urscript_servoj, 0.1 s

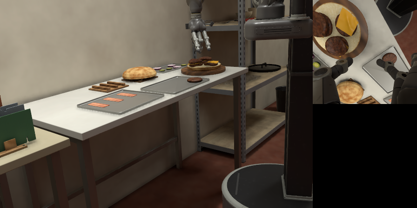R joints 44 25 19 125 -25 36 -138, 440 -195 1009, 0 0 -100, -43 91 0, 67, tips 0 -46 171, 30 124 157, 0 44 174, -30 124 157. Torso joints 883. Base. Camera 98 1718 1252, 30 -91 -28, -95 -29 -8
servoj([0.7668, 0.4431, 0.3307, 2.1897, -0.4380, 0.6338, -2.4019])
rq_move(144)
set_thumb([0.000, -0.046, 0.171])
set_index([0.030, 0.124, 0.157])
set_middle([0.000, 0.044, 0.174])
set_ring([-0.030, 0.124, 0.157])
set_torso([0.883])
set_base([0.000, 0.000, 0.0000])

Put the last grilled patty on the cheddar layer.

servoj([0.7549, 0.4300, 0.3274, 2.1942, -0.4279, 0.6408, -2.3697])
rq_move(132)
set_thumb([0.000, -0.051, 0.175])
set_middle([0.000, 0.049, 0.178])
set_ring([-0.030, 0.125, 0.157])
set_base([0.000, 0.000, 0.0006])
